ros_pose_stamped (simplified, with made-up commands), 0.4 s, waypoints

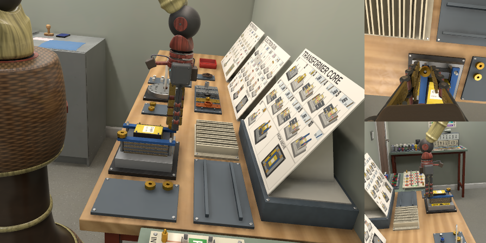R 470 -343 101, -1 0 -100, -29 -96 0, 25. Base. Camera 113 -1156 498, 39 83 -41, 92 -39 9
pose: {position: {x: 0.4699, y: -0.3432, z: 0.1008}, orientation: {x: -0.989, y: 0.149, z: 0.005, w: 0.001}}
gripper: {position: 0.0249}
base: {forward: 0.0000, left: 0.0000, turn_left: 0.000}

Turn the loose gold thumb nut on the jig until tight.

pose: {position: {x: 0.4684, y: -0.3448, z: 0.1018}, orientation: {x: -0.896, y: 0.445, z: 0.003, w: -0.001}}
gripper: {position: 0.0155}
base: {forward: 0.0001, left: 0.0001, turn_left: 0.000}
